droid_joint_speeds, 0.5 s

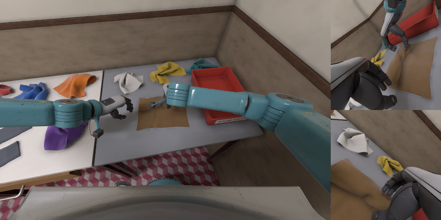R joints 67 19 -84 102 20 -81 79, 507 -11 70, 7 3 -100, 99 8 7, 47, tips 15 16 124, 21 77 125, 4 79 125. L joints 95 62 -124 127 9 -31 79, 432 169 82, 14 -16 -98, -80 57 -21, 22, tips 15 -28 124, 21 -66 125, 4 -65 125. Torso joints 294. Base. Head 0 57. Camera 143 0 556, 54 0 -84, 0 -100 0

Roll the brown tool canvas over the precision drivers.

[-0.10, 0.18, 0.00, 0.33, -0.03, -0.13, 0.09, 0.65, 0.000, 0.009, 0.000, 0.000, -0.010, 0.000, 0.000, -0.012, 0.000, -0.18, -0.35, 0.19, 0.08, 0.17, -0.70, 0.41, 0.77, 0.000, -0.001, 0.002, 0.000, 0.000, 0.000, 0.000, 0.000, 0.000, 0.000, 0.000, 0.000, 0.000, 0.00, 0.00]
